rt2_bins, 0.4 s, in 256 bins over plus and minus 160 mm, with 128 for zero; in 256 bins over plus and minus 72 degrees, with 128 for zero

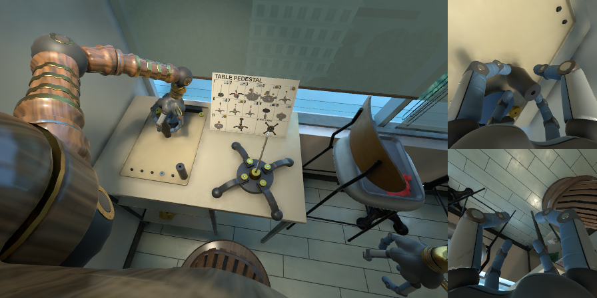R 304 -500 934, 0 0 -100, 0 100 0, 80, tips 0 -50 179, 50 0 179, 0 50 179, -50 0 179. L 616 513 950, -36 38 -86, -93 -4 37, 72, tips 0 46 179, 46 0 179, 0 -46 179, -46 0 179. Base. Camera 102 21 1703, 52 17 -84, 31 -95 0

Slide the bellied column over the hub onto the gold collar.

0 128 128 128 128 128 128 151 128 128 128 128 128 128 128 128 128 128 128 128 128 128 113 128 129 128 161 128 128 128 128 128 128 128 128 128 128 128 128 128 128 128
